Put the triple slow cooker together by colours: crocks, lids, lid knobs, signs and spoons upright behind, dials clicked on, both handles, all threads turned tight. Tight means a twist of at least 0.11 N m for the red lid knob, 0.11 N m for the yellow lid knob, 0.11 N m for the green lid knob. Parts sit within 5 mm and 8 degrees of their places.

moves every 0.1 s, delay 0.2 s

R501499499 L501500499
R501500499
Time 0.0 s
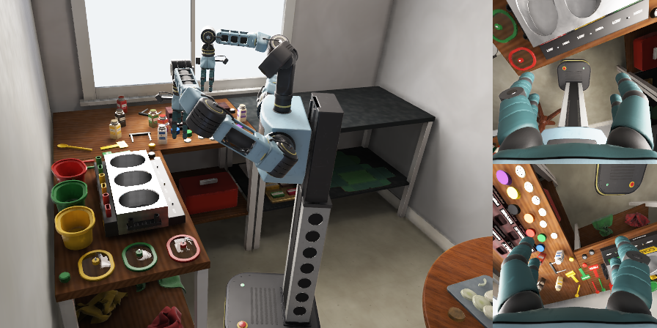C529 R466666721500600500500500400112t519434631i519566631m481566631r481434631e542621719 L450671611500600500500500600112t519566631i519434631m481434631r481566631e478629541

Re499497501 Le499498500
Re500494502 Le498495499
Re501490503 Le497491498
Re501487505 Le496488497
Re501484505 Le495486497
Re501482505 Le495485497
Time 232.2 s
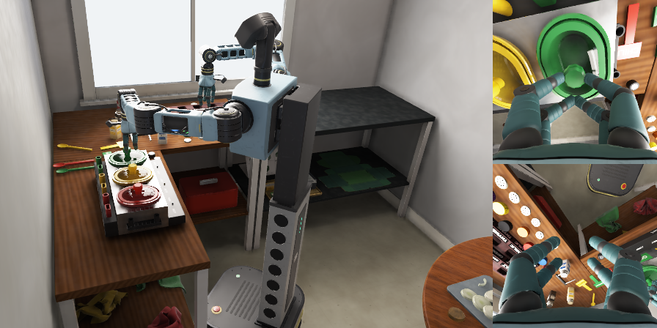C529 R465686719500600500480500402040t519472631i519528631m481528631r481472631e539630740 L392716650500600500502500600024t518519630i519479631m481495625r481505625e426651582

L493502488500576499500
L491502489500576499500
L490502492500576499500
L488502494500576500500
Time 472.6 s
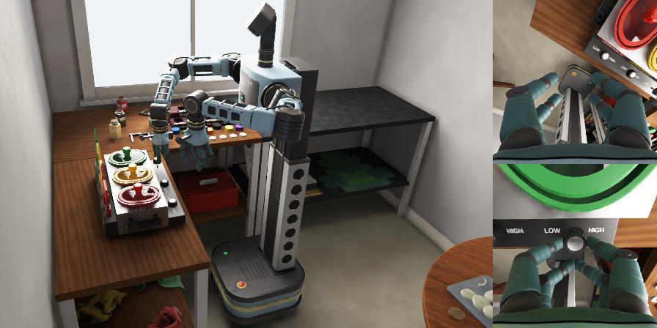C529 R421735663500600501464499593027t518479630i519522631m481505626r481495626e433653733 L467687576500600500422499562045t518531631i519469631m481470631r481530631e539635551

hold
R500504501
hold
hold
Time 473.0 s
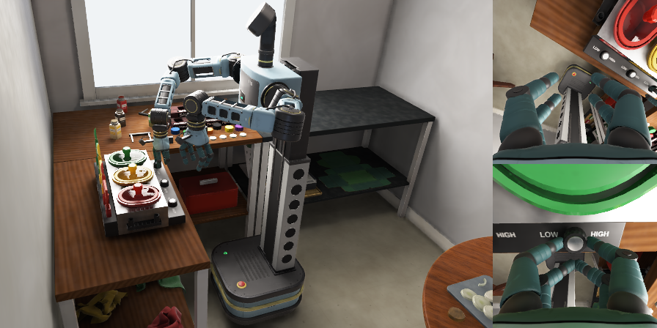C529 R421739663500600501464499593027t518479630i519522631m481505626r481495626e433655732 L467687576500600500422499562045t518531631i519469631m481470631r481530631e539635551

hold
R501503501
R501507501
R501510501
R501513502
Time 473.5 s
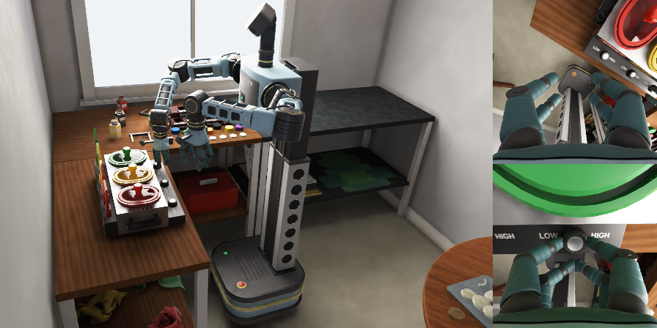C529 R421740663500600501464499593027t518479630i519522631m481505626r481495626e433655732 L467687576500600500422499562045t518531631i519469631m481470631r481530631e539635551

R501515502
R501517502
hold
Rt501524490m500480487
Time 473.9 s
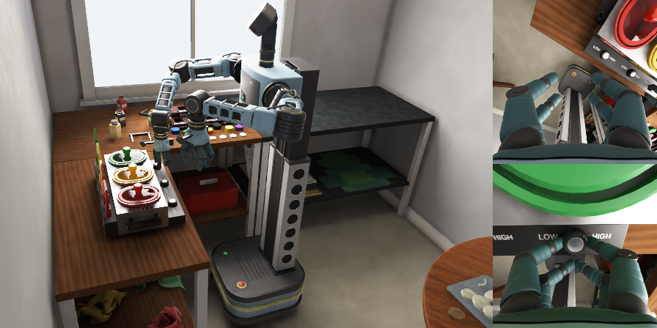C529 R421742662498600501464499593026t518480629i519522631m481505626r481495626e433656731 L467687576499600500422499562045t518531631i519469631m481470631r481530631e539635551

Rt501525490i500460479r500520487
Rt501525489i500460478m500479486r500521486
hold
hold
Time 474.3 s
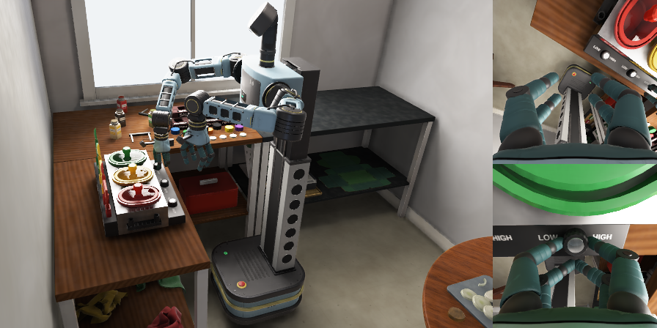C529 R421742662497600501464498593026t518480629i519522630m481505626r481495626e433656731 L467687576499600500422499562045t518531631i519469631m481470631r481530631e539635551

R500508502t500526489i500459477m500478485r500522485
R500503503t500527488i500457476m500477484r500523484
R500499503
R500496502
R500496502
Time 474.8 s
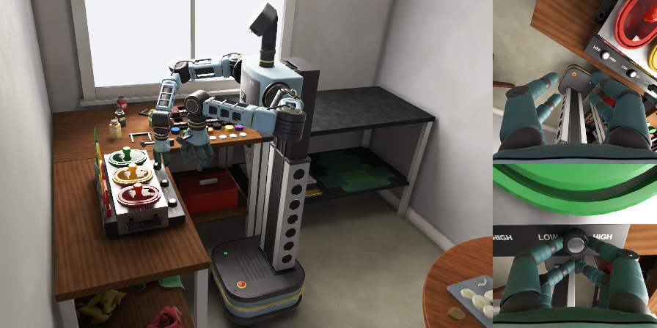C529 R421741662498600501464499593026t519480629i519522630m481505626r481495626e433656731 L467687576499600500422499562045t518531631i519469631m481470631r481530631e539635551

Rt500527488i500458477r500522485
R501497502t500526488i500459477m500478485
Ri500460478m500479486r500521486
hold
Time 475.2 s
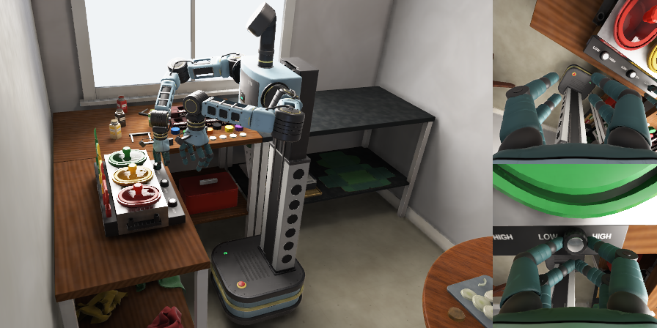C529 R421741663500600501464499593026t519479630i519522631m481505626r481495626e433656732 L466687576500600500422499562045t518531631i519469631m481470631r481530631e539635551

Rt500525489i500462479m500480487r500520487
Rt500513495i500479492m500489494r500510494
Rt499500500i500499500m500499500r500501500
Rt500498500i500502500m500502500r500498500
Rt500496500i500504500m500504500r500496500
Rt500492500i500509499m500516502r500485502
Rt500490501i500509500m500519504r500482504
